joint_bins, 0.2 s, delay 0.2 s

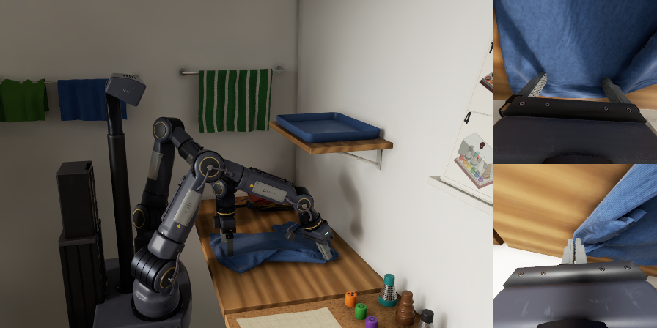R joints -41 43 -50 83 17 42 152, 616 -174 30, 43 1 -91, -31 94 -14, 2. L joints -52 23 -9 112 -13 59 51, 313 0 14, 0 0 -100, 0 -100 0, 109. Torso joints 360. Base. Camera 62 -1448 729, 21 94 -27, 98 -22 -1

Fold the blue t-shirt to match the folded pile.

128 129 128 129 128 127 128 31 128 128 128 128 128 128 128 254 128 128 128 128
